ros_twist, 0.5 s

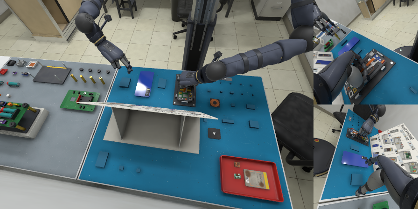R 353 -332 113, 0 1 -100, 29 96 1, 94, tips 15 -8 124, 24 101 126, 6 102 125, -10 40 66, -21 39 60. L 325 -2 24, -11 3 -99, 21 98 0, 0, tips 18 -37 106, 19 -54 107, 7 -44 69, -10 -40 61, -20 -39 55. Base. Camera 803 6 649, -46 -18 -87, -27 96 -5

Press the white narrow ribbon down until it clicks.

right_twist: {linear: {x: 0.000, y: 0.000, z: 0.000}, angular: {x: 0.00, y: 0.00, z: 0.00}}
right_gripper: {position: 0.095}
right_thumb: {thumb_x: 0.000, thumb_y: 0.000, thumb_z: 0.000}
right_index: {index_x: 0.000, index_y: 0.000, index_z: 0.000}
right_middle: {middle_x: 0.000, middle_y: 0.000, middle_z: 0.000}
right_ring: {ring_x: 0.000, ring_y: 0.000, ring_z: 0.000}
right_little: {little_x: 0.000, little_y: 0.000, little_z: 0.000}
left_twist: {linear: {x: 0.000, y: -0.001, z: 0.003}, angular: {x: 0.00, y: 0.00, z: 0.00}}
left_gripper: {position: 0.000}
left_thumb: {thumb_x: 0.000, thumb_y: -0.003, thumb_z: 0.000}
left_index: {index_x: 0.001, index_y: 0.002, index_z: 0.000}
left_middle: {middle_x: 0.000, middle_y: 0.000, middle_z: -0.006}
left_ring: {ring_x: 0.000, ring_y: -0.002, ring_z: -0.004}
left_little: {little_x: 0.000, little_y: -0.002, little_z: -0.002}
cmd_vel: {linear: {x: 0.000, y: 0.000}, angular: {z: 0.000}}
